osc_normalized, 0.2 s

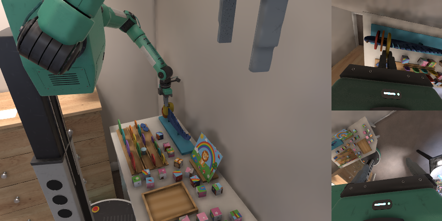R 420 -550 800, 0 0 -100, 0 -100 0, 110. L 420 444 154, 0 0 -100, 25 -97 0, 5. Base. Camera 292 -847 889, 8 85 -52, 99 -11 -2

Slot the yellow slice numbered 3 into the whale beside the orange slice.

[0.000, 0.000, 0.000, 0.000, 0.000, 0.000, -1.00, 0.000, 0.002, -0.079, 0.000, 0.000, 0.000, 1.00, 0.000, 0.000, 0.000]
